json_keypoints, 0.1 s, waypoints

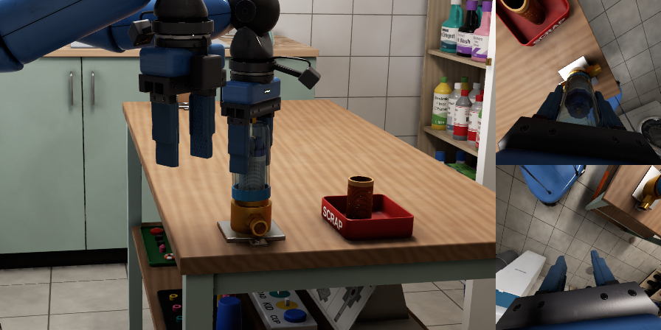R 498 -154 187, 2 0 -100, 55 84 1, 47. L 548 114 113, 0 0 -100, -40 -92 0, 56. Base. Camera 669 -1082 408, -10 96 -24, 99 11 3
{"right": {"points": [495.0, -154.6, 307.2, 479.3, -182.3, 186.8, 515.8, -126.5, 187.7]}, "left": {"points": [547.3, 114.0, 233.3, 532.7, 79.1, 113.3, 563.0, 148.9, 113.4]}, "base": [0.0, 0.0, 0.000]}

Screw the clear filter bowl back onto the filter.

{"right": {"points": [496.1, -153.3, 307.6, 479.9, -181.1, 187.2, 516.5, -125.3, 187.9]}, "left": {"points": [547.9, 113.5, 230.7, 535.0, 84.1, 110.6, 560.4, 143.8, 110.8]}, "base": [0.0, 0.2, 0.001]}
